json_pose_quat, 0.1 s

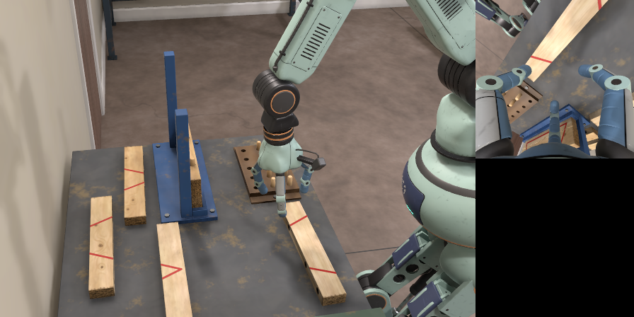R 367 96 112, -11 -3 -99, 91 40 -12, 83, tips 0 -49 146, 43 25 146, -43 24 146. Base. Camera 488 1095 876, -2 -83 -56, -100 2 1
{"arm": {"position": [0.367, 0.096, 0.112], "rotation": [0.039, -0.547, -0.835, 0.044], "gripper": 0.083, "thumb": [0.000, -0.049, 0.146], "index": [0.043, 0.025, 0.146], "middle": [-0.043, 0.024, 0.146]}, "base": [0.000, 0.000, 0.000]}

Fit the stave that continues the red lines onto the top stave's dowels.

{"arm": {"position": [0.334, 0.132, 0.101], "rotation": [0.045, -0.597, -0.799, 0.052], "gripper": 0.084, "thumb": [0.000, -0.050, 0.146], "middle": [-0.044, 0.025, 0.146]}}
